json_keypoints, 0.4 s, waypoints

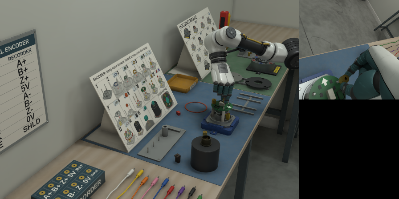R 520 -325 136, 0 0 -100, 19 98 0, 4, tips 15 33 124, 16 58 126, 6 45 63, -10 43 56, -22 42 51. Base. Camera 1256 756 797, -33 -82 -46, -93 37 0
{"arm": {"points": [519.6, -325.0, 256.2, 517.5, -337.1, 136.2, 522.0, -313.9, 136.1], "thumb": [15.1, 33.0, 124.2], "index": [15.8, 58.2, 125.6], "middle": [6.4, 45.1, 62.6], "ring": [-9.7, 42.6, 55.9], "little": [-22.0, 41.8, 51.2]}, "base": [0.0, 0.0, 0.000]}

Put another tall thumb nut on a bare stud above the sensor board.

{"arm": {"points": [519.5, -323.5, 249.7, 517.6, -333.7, 129.8, 521.1, -314.0, 129.7], "thumb": [15.9, 39.2, 122.2], "index": [16.7, 52.1, 123.5], "middle": [6.5, 44.1, 64.6], "ring": [-9.8, 42.1, 56.5], "little": [-21.0, 41.8, 52.2]}, "base": [0.1, -0.1, 0.000]}
